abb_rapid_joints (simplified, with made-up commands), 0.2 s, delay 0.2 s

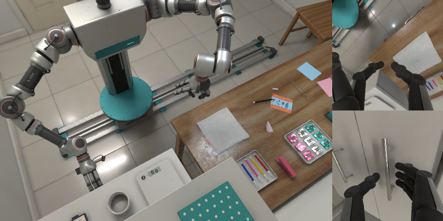R joints 62 62 -106 92 -30 -36 123, 692 -404 677, 91 0 -42, 42 0 91, 36, tips 0 -27 145, 23 26 146, 0 26 146, -23 26 146. L joints 117 32 -117 79 -65 84 84, 601 200 925, 0 0 -100, 71 70 0, 15, tips 0 17 145, 23 -103 129, 0 -16 147, -23 -102 129. Torso joints 528. Base. Camera 1050 -232 1857, -42 25 -87, 49 87 1
T_ROB_R: MoveAbsJ [61.8,61.7,-105.7,92.3,-30.3,-35.7,122.9], v10, fine, tool0;
T_ROB_R: g_MoveTo 35.7;
T_ROB_R: Set_thumb [0.0,-27.5,145.0];
T_ROB_R: Set_index [23.0,26.0,146.4];
T_ROB_R: Set_middle [0.0,26.0,146.4];
T_ROB_R: Set_ring [-23.0,26.0,146.4];
T_ROB_L: MoveAbsJ [117.3,32.4,-117.5,78.9,-65.3,83.6,84.4], v10, fine, tool0;
T_ROB_L: g_MoveTo 15.2;
T_ROB_L: Set_thumb [0.0,17.1,144.9];
T_ROB_L: Set_index [23.0,-102.6,129.0];
T_ROB_L: Set_middle [0.0,-15.8,146.6];
T_ROB_L: Set_ring [-23.0,-102.4,128.9];
Set_torso [527.8];
Set_base [0.0,0.0,0.0];

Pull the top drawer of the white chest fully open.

T_ROB_R: MoveAbsJ [61.2,59.1,-104.5,87.6,-30.3,-33.6,123.5], v100, fine, tool0;
T_ROB_R: g_MoveTo 36.2;
T_ROB_R: Set_thumb [0.0,-27.4,145.1];
T_ROB_R: Set_index [23.0,26.3,146.5];
T_ROB_R: Set_middle [0.0,26.3,146.5];
T_ROB_R: Set_ring [-23.0,26.3,146.5];
T_ROB_L: g_MoveTo 15.8;
T_ROB_L: Set_thumb [0.0,17.2,145.3];
T_ROB_L: Set_index [23.0,-103.2,128.2];
T_ROB_L: Set_middle [0.0,-16.2,146.8];
T_ROB_L: Set_ring [-23.0,-102.5,128.8];
